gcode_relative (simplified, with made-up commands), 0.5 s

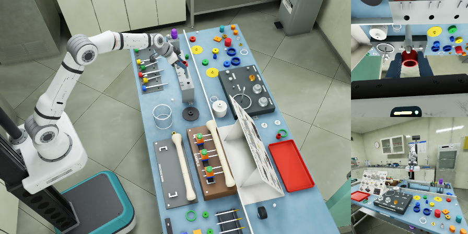R 803 45 260, 53 -20 -82, 28 96 -5, 30. Base. Camera 232 -961 1466, 25 51 -82, 86 -51 -5

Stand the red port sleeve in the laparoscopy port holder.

G91 G1 X1.8 Y-6.5 Z-17.4 A1.9 B-0.7 C-2.0 S1.2
